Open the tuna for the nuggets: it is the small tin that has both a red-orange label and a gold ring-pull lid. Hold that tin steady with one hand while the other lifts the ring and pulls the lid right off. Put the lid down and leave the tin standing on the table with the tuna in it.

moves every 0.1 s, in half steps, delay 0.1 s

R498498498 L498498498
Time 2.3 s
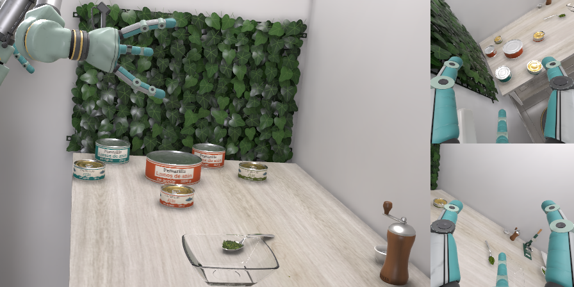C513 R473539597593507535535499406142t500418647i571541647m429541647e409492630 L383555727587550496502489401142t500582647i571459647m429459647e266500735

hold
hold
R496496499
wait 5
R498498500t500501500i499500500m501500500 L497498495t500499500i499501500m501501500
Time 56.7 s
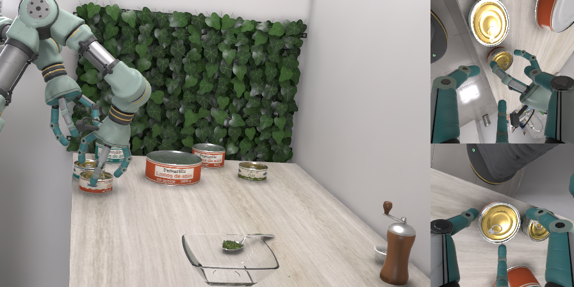C513 R437621662469594516501483599093t500445647i547527647m453527646e395529661 L422600670547584473579473555087t500552647i545474647m456474647e333545721

hold
L496496501
hold
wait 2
Le499492488
Le492478475
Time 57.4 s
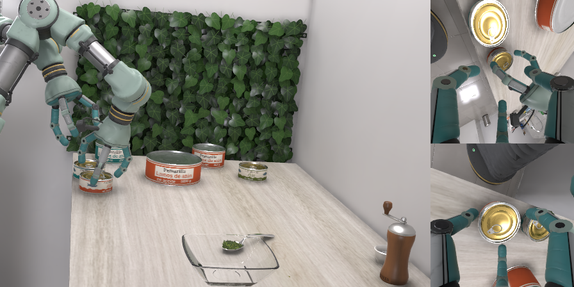C513 R437621662469594516501483599093t500445647i547527647m453527646e395529661 L422600670547584473579473555087t500552647i545474647m455474647e333545721

Le490470465
Le490470465
Le492472465
Le492476467
hold
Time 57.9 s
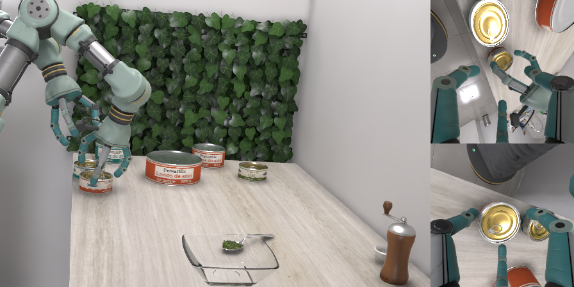C513 R437621662470594516501483599093t500445647i547527647m453527646e395529661 L422600670547584473579473555088t500552647i545474647m455474647e331538714

hold
hold
hold
Le507510511
Le512522526
Le515532538
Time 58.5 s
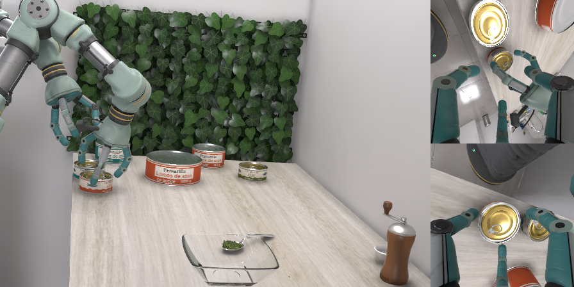C513 R437621662469594516501483599093t500445647i547527647m453527646e395529661 L422600670547584473579473555088t500552647i545474647m455474647e330537711

Le518538541
Le519540541
Le521544540
Le523546538
R505496493t500509500i493496500m508496500 L501504496505500505500i499500500e531544520
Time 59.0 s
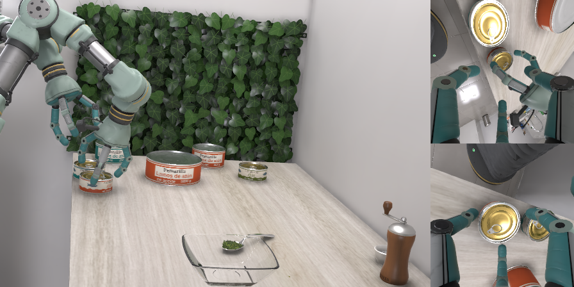C513 R437621662470594516501483599093t500445647i547527647m453527646e395529661 L422600670547584474579473555088t500552647i545474647m455474647e333544720

R498498500t500512498i490494498m511494498 L497498503500500500500
Rt500512496i490494497m511494496
Rt500511492i490494491m510494491
Rt500500501i499499501m504497500
R496496501t500499503i498499502m503498501
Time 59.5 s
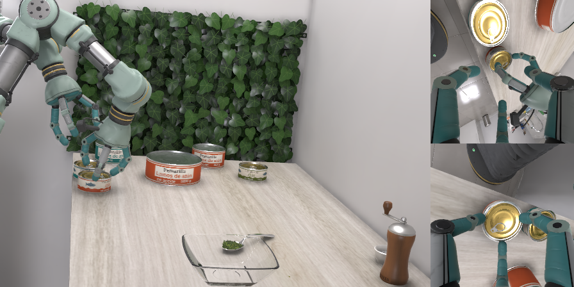C513 R437621662469594516501483599062t500461641i534519641m467520640e395529662 L422600670547584473579473555087t500552647i544474647m455474647e333545721

Rt500504499i495497500m508495495
Rt500508496i492495496
R498490498
R500478498t500503498i496498498m503498497e499502504
R505460495t500497499i503502497m494503501
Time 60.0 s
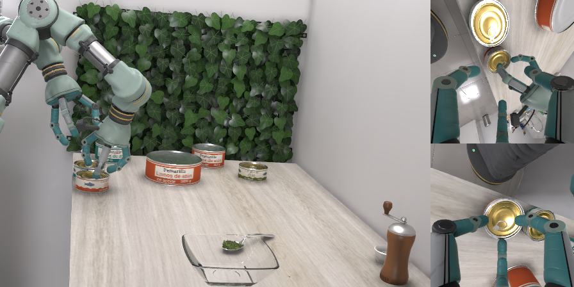C513 R437620662469594516501483599048t500466641i528516641m475515636e395529662 L422600670547584473579473555087t500552647i544474647m455474647e333545721

R508450492t500499498i504502500m496502501e493496497
R510450490502500498500t500498498i503502498m495503502e497496497
R508460492t500500498i501501498e498500502
R503474495
Rm499501500
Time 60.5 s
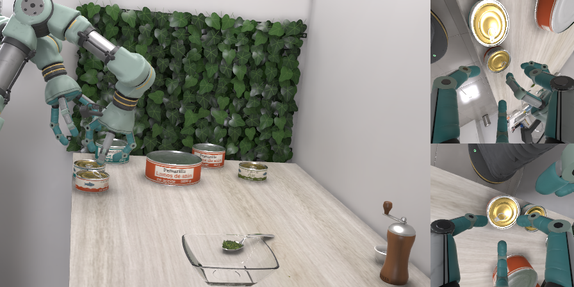C513 R440611660471594517501483598055t500464638i531518638m470517637e393527661 L422600670547584473579473555087t500552647i544474647m455474647e333545721

hold
R498498500
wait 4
R498498500
hold
hold
hold
Le496486482
Le491472469
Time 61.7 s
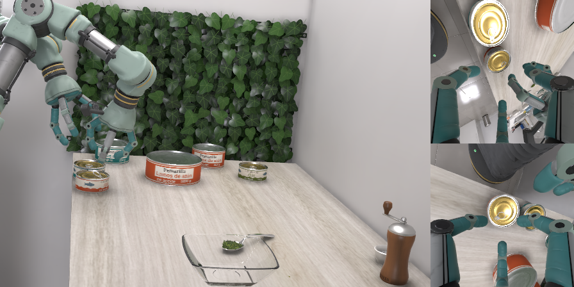C513 R440610660470594517501483599055t500464637i531518637m469518637e393528661 L422600670547584473579473555087t500552647i544474647m455474647e333545721

Le487464460
R496496499 Le489468461
Le491472461
Le492476463
hold
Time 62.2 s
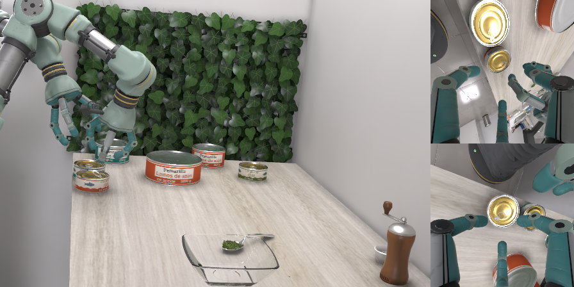C513 R440610660470594517501483598055t500464637i531518637m469518637e393527661 L422600670547584473579473555087t500552647i544474647m455474647e330538713

hold
hold
hold
R512498491
R529498481
R551498470
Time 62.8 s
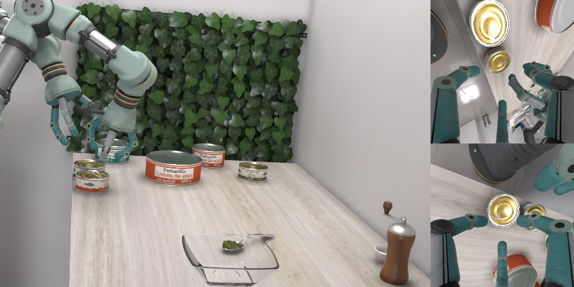C513 R441610660470594517501483599055t500464637i531518637m469518637e393528661 L422600670547584473579473555087t500552647i544474647m455474647e329536710

R565496461
R574496457e575516460
R574496457e574518457
R563498463
R545498471
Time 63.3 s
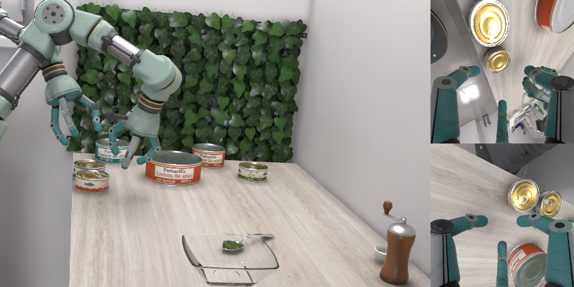C513 R457610651470594517501483599055t500464637i531518637m469518637e407530653 L422600670547584473579473555087t500552647i544474647m455474647e329535710

R525498484
hold
hold
R496496499
hold
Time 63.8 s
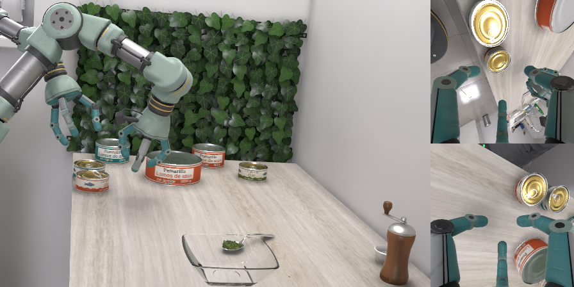C513 R462610648470594517501483599055t500464637i531518637m469518637e413532650 L422600670547584473579473555087t500552647i544474647m455474647e329535710

hold
hold
R498494500 L498494500
R496484501e504490499 L498486500e503490497
R496470501e504476499 L498472498e503474497
R496454499e504460501 L496456499e503458497
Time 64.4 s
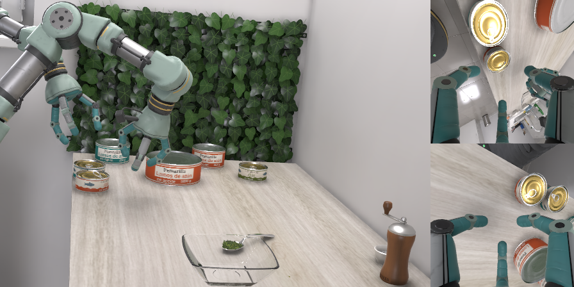C513 R462609648470594517501483599055t500464637i531518637m469518637e413532650 L422599670547584473579473555087t500552647i544474647m455474647e329535710

R498444498e504454501 L496444499e502454502
R498436498e504452499 L496436499e502452502
R498440498e504452499 L498440498e504454501
R498446498e504454501 L498446498e504454501
R496450499e507456503 L496450501e504454501
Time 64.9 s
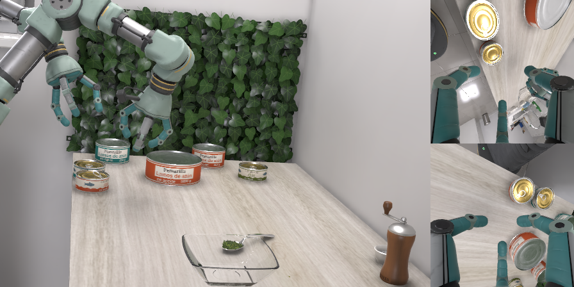C513 R462597648470594517501483599055t500464637i531518637m469518637e413521649 L422586670547584473579473555087t500552647i544474647m455474647e329524709

R496450499e507456503 L496450501e505456503
R496450499e504456501 L496450499e505456503
R496450501e506456501 L496450499e505456503
R498448500e506456501 L496448499e504456501
R498448498e506456501 L498448498e504456501
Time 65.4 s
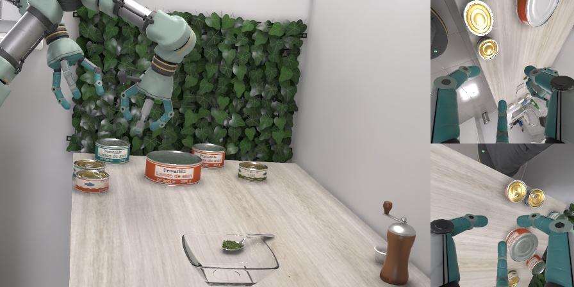C513 R462586648470594517501483599055t500464637i531518637m469518637e413510649 L422575670547584473579473555087t500552647i544474647m455474647e329513709

R498450498e507456503 L498450498e506456501
R496448499e507456503 L498450498e506456501
R496452499e507456503 L496454501e505456503
R496460499e509458504 L496462501e507458503
R496476501e509474504 L496478499e507474503
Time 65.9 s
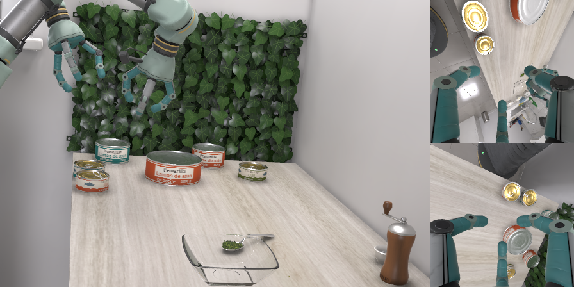C513 R462575648470594517501483599055t500464637i531518637m469518637e413499649 L422564670547584473579473555087t500552647i544474647m455474647e329502709

L496490499e507490503
Le505504503
R498496498
hold
hold
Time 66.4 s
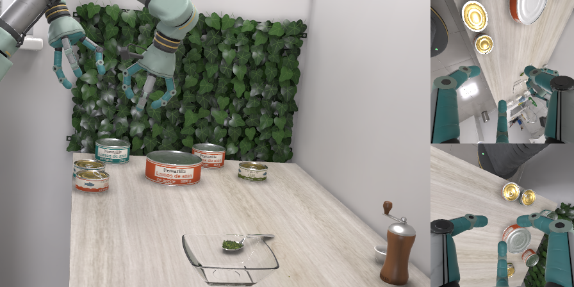C513 R462573648470594517501483599055t500464637i531518637m469518637e413495650 L422563670547584473579473555087t500552647i544474647m455474647e329498709

hold
Le509512510
Le512522528
Le518534541
Le521540547
Le521544547
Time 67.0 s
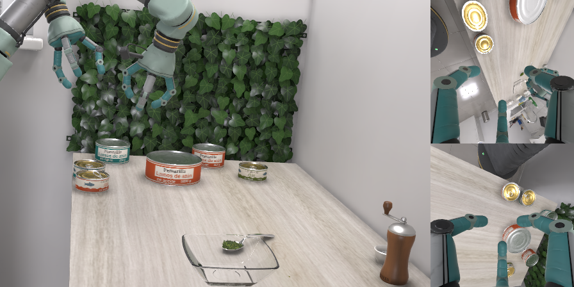C513 R462573648470594517501483599055t500464637i531518637m469518637e413495650 L422563670547584473579473555087t500552647i544474647m455474647e330500713

Le525548546
Le526552543
Le528556541
L498498498e529558537
Le530562532
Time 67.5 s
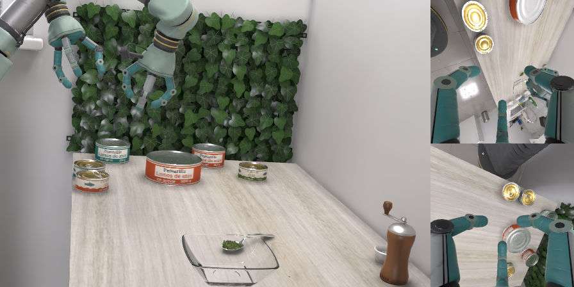C513 R462573648470594517501483599055t500464637i531518637m469518637e413495650 L422563670547584473579473555087t500552647i544474647m455474647e334511723

Le526556525
hold
hold
hold
hold
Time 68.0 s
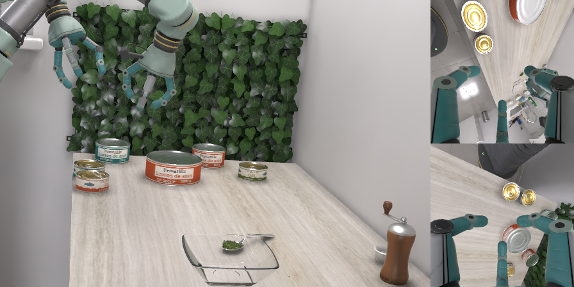C513 R462573648470594517501483599055t500464637i531518637m469518637e413495649 L422563670547584473579473555087t500552647i544474647m455474647e338520728

hold
hold
L502506498502500502500
L508514492503500503500
L517526486506500507500
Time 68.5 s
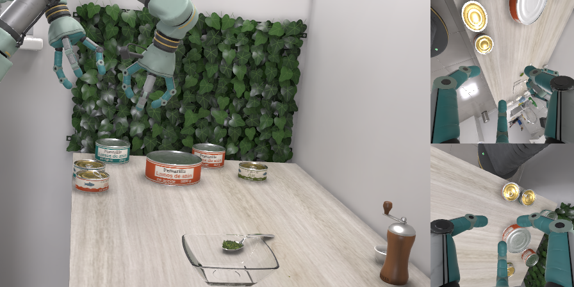C513 R462573648470594517501483599055t500464637i531518637m469518637e413495649 L423563670547585474579473555087t500552647i544474647m455474647e339520728

L523534483506500509500
L527538482507500511500
L527540484507498511500
L522532487506498509500
L514524489
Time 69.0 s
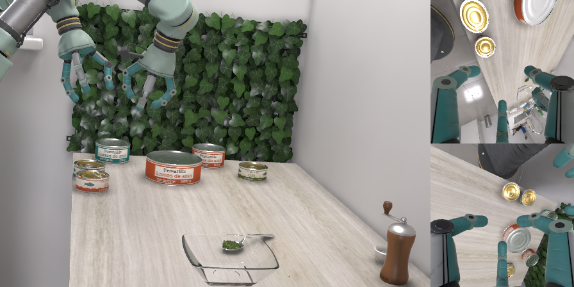C513 R462573648470594517501483599055t500464637i531518637m469518637e413495649 L429572666540589478581477554087t500552647i544474647m455474647e346523720

L506512492502500502500
hold
hold
L496498501500500500500
hold
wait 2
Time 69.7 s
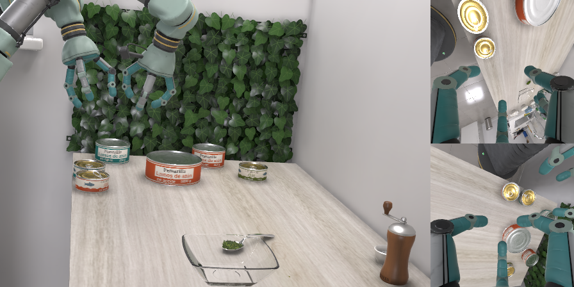C513 R462573648470594517501483599055t500464637i531518637m469518637e413495649 L430575665538590479581478554087t500552647i544474647m455474647e349524716

R496504499 L496502499
R496514499e507520503 L496512499e504522499
R496526501e507536503 L496526499e504538499
R498540500e506550501 L496540499e504552499
R498548500e507556503 L496550499e504556499
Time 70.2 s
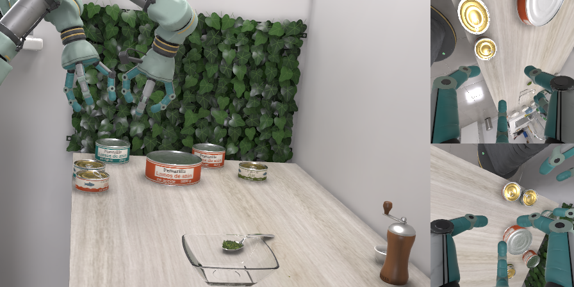C513 R462577648470594517501483599055t500464637i531518637m469518637e413497650 L430578665538590479581478554087t500552647i544474647m455474647e349527717

R498558498e509558504 L496560499e504560501
R496556499e507558505 L496556499e504558501
R496550499e507556503 L496548501e504554499
R496544499e504554501 L496544501e503552497
R496544499e506554501 L496544501e503552497
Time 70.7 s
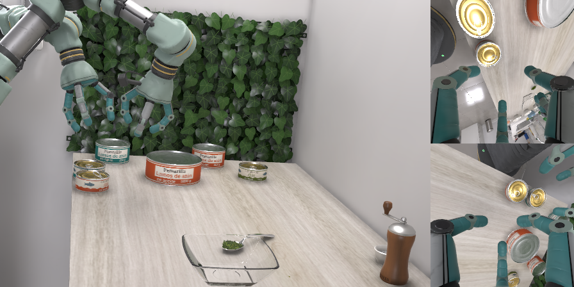C513 R462590648470594517501483599055t500464637i531518637m469518637e413509650 L430591665538590479581478554087t500552647i544474647m455474647e349539717

R496546499e506554501 L498546498e503554497
R498548498e507554503 L498546498e503554497
R498548498e507554503 L498548498e503554497
R498546498e507554503 L496548499e504554499
R496544501e506552501 L496546499e504552499
